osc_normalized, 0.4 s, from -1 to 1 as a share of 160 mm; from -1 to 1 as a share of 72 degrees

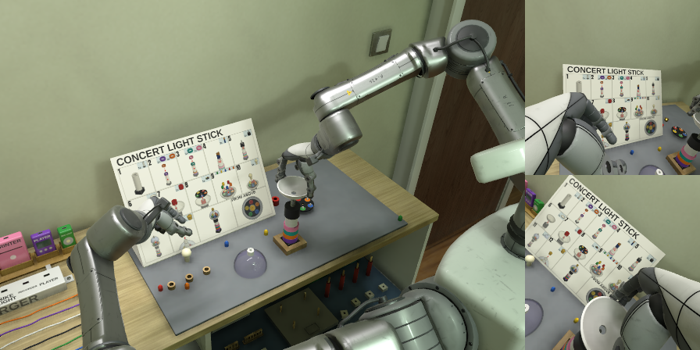R 606 -2 217, 0 1 -100, 100 10 0, 83, tips 11 2 134, 25 104 137, 7 99 135, -12 47 60. L 609 322 246, -11 -69 -71, -99 16 0, 13, tips 15 -30 134, 16 -71 135, 7 -47 80, -11 -43 71. Base. Camera -137 686 986, 64 -50 -59, -60 -80 3

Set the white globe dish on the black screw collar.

[-0.001, 0.003, -0.036, 0.000, 0.000, 0.000, -0.32, 0.000, 0.000, 0.000, 0.000, 0.000, 0.000, 0.000, 0.000, 0.000, 0.000, 0.000, 0.000, 0.000, 0.000, 0.000, 0.000, 0.000, 0.000, 0.76, 0.000, 0.000, 0.000, 0.000, 0.000, 0.000, 0.000, 0.000, 0.000, 0.000, 0.000, 0.000, 0.000, 0.000, 0.000]
